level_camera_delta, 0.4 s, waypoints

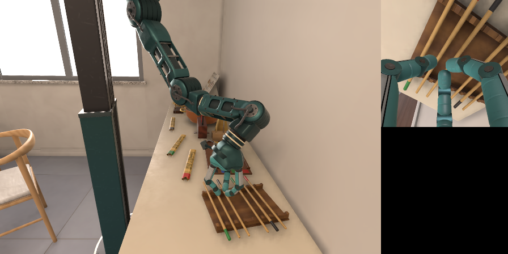R 107 389 499, 0 100 -1, 98 0 22, 12, tips 0 -20 150, 10 6 149, -10 6 149. Base. Camera 460, 0 35 94, 100 -1 0

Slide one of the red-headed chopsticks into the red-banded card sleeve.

R500504500500500500505t500502502i505503502m495503503 B500500500
